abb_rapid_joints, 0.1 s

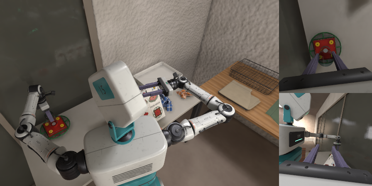R joints 111 89 -108 112 0 66 93, 361 -192 401, 1 100 0, 100 -1 0, 55. L joints 85 42 -78 51 -98 95 -62, 592 413 132, 0 0 -100, -94 -35 0, 56. Torso joints 400. Base. Camera -359 70 1120, 69 -23 -69, -32 -95 0
T_ROB_R: MoveAbsJ [110.8,88.6,-108.0,112.1,0.5,66.3,92.5], vmax, fine, tool0;
T_ROB_R: g_MoveTo 55.2;
T_ROB_L: MoveAbsJ [85.3,42.0,-77.8,50.6,-98.5,94.8,-61.6], vmax, fine, tool0;
T_ROB_L: g_MoveTo 56.0;
Set_torso [400.0];
Set_base [0.0,0.0,0.0];

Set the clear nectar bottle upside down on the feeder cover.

T_ROB_L: MoveAbsJ [85.4,42.1,-77.8,50.6,-98.5,94.9,-61.6], vmax, fine, tool0;
T_ROB_L: g_MoveTo 46.3;
